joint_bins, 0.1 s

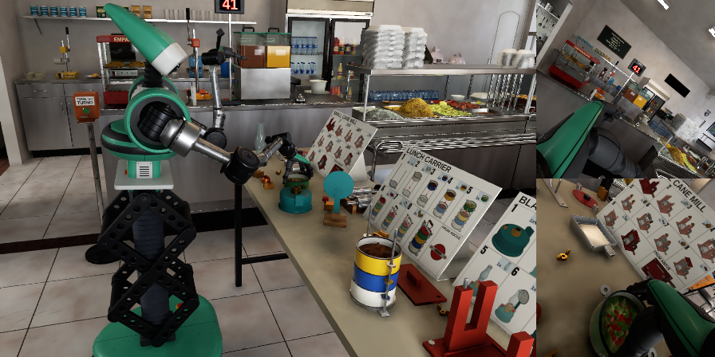R joints 61 8 -64 71 33 -62 32, 592 66 40, 1 0 -100, 91 42 1, 96, tips 15 -20 119, 21 108 123, 4 103 125, -12 101 121, -28 100 105. L joints 52 -6 -1 138 115 90 -112, 403 380 531, 90 40 -17, 36 -91 -21, 96, tips 15 12 123, 21 -106 124, 4 -106 125, -13 -107 122, -28 -104 102. Torso joints 293. Base. Camera 8 -1451 646, 27 90 -35, 96 -28 2

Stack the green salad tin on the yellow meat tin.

128 128 128 127 128 128 128 250 128 134 129 128 126 129 128 126 128 128 128 128 128 128 128 128 128 128 128 128 128 128 255 128 128 128 128 128 128 128 128 128 128 128 128 128 128 128 128 128 128 128
